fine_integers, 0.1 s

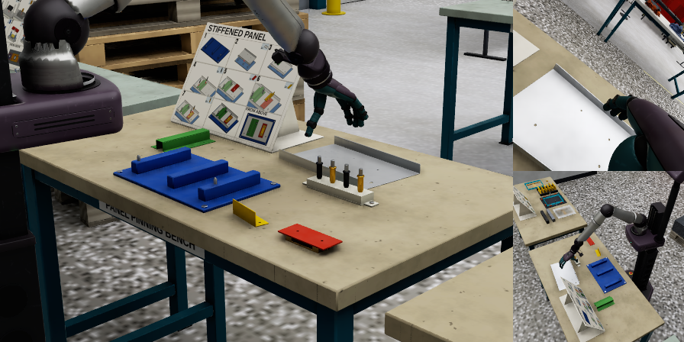R 696 40 101, -2 0 -100, 98 18 -2, 96, tips 15 -24 116, 21 118 117, 4 119 118, -12 119 114, -28 115 94. Camera -414 -1499 653, 48 81 -32, 86 -51 -2
69556,3959,10148,-19986,-23995,168,9600,1531,-2429,11582,2092,11773,11702,387,11851,11806,-1246,11905,11433,-2833,11545,9362

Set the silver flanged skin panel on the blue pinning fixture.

73821,4959,7184,-21006,-23195,112,9600,1534,-2455,11571,2087,11790,11694,388,11847,11812,-1253,11978,11394,-2835,11543,9365
